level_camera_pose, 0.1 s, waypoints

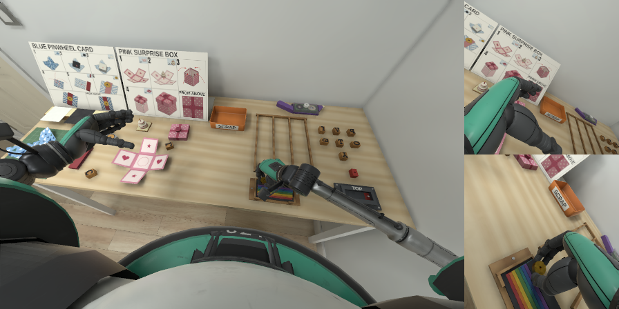R 118 571 259, 0 100 0, -44 0 90, 19, tips 15 30 124, 24 63 125, 6 65 125, -11 43 56, -22 42 51. L -279 333 304, 88 34 33, 33 4 -94, 96, tips 15 12 123, 21 -106 124, 4 -106 125, -13 -107 122, -28 -104 102. Base. Camera 619, 0 84 55, 100 0 0
R530643315500600500456500590019t500500500i500500500m500500500r500500500l500500500 L430583326588534533533504406096t500500500i500500500m500500500r500500500l500500500 B500500500

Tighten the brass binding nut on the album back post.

R530643315501600500507500600004t501507498i499495498m500495498r501500500
